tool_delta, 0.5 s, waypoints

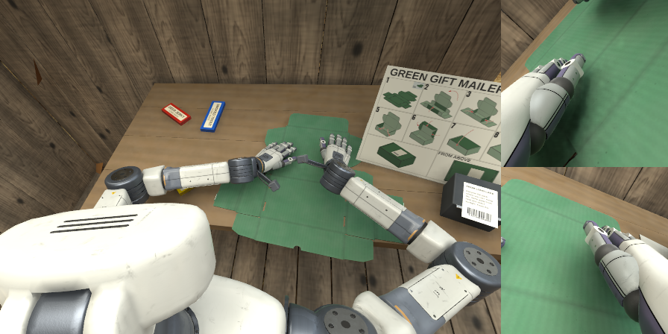R 182 744 561, -12 93 35, 44 -27 86, 30, tips 55 104 74, 27 144 97, 4 153 102, -18 148 95, -40 123 85. L 21 765 552, 16 97 20, -62 25 -74, 30, tips 55 -104 74, 27 -143 97, 4 -154 100, -17 -144 99, -40 -123 85. Base. Camera 1533, -8 80 60, 100 10 0

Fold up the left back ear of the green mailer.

R482493501500499502499t500500500i500500500m500500501r500500499l500499501 L494512536499500500490t501500500i500500500m500501503r500501500l500500500 B500500500
